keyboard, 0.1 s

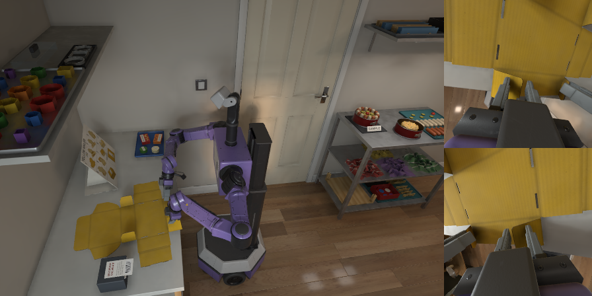R -273 1185 1089, -10 93 -36, -29 32 90, 33. L -226 1183 941, -29 93 23, -29 -32 90, 34. Base. Camera 2019, 2 60 80, 100 -4 0

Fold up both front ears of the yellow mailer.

R> d1 f7 s3 i1 L> a1 f7 w3 x1
